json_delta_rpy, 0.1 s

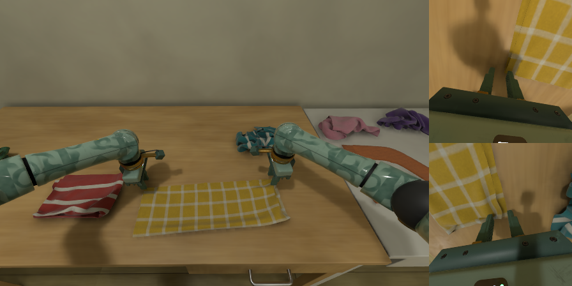R 530 -211 837, 3 -1 -100, 100 4 3, 30. L 517 255 828, 6 1 -100, -100 -6 -6, 26. Base. Head 0 45. Camera 137 0 1408, 71 0 -71, 0 -100 0

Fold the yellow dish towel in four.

{"right": {"position": {"x": 1.0, "y": 0.0, "z": 5.6}, "rotation": {"roll": 0.0, "pitch": -1.0, "yaw": 0.0}, "grip": 0.30}, "left": {"position": {"x": 0.0, "y": 0.0, "z": 7.3}, "rotation": {"roll": 0.0, "pitch": -0.6, "yaw": 0.0}, "grip": 0.28}}
